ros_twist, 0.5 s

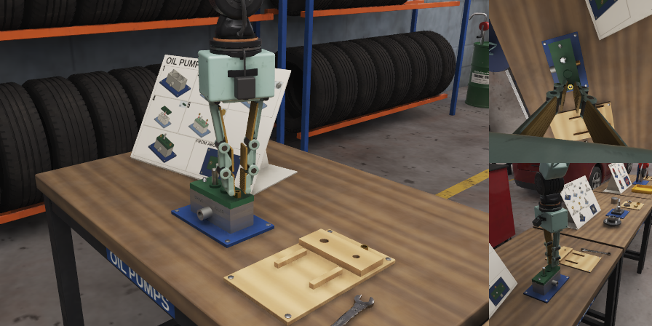R 764 235 106, 0 0 -100, 91 41 0, 18. Base. Camera 873 -644 467, -10 93 -34, 99 11 -1

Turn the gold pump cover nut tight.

twist: {linear: {x: 0.002, y: 0.001, z: -0.005}, angular: {x: 0.00, y: 0.00, z: 1.30}}
gripper: {position: 0.018}
cmd_vel: {linear: {x: 0.000, y: 0.000}, angular: {z: 0.000}}
